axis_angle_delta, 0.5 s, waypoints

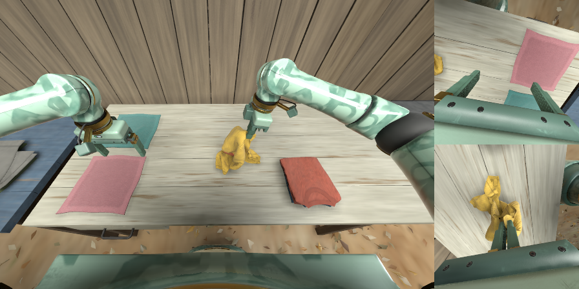R 483 -114 995, 0 14 -99, -100 3 1, 5. L 401 298 1001, 1 1 -100, 0 100 1, 110. Base. Head 0 52. Camera 136 0 1381, 61 0 -79, 0 -100 0

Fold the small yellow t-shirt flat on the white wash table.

right position: 0.3 2.9 8.9; rotation: 1.00 0.07 -0.01 10.1; gripper: 0.0
left position: 0.0 0.0 0.0
base: 0.0 0.0 0.0
head: 0.5 -0.4
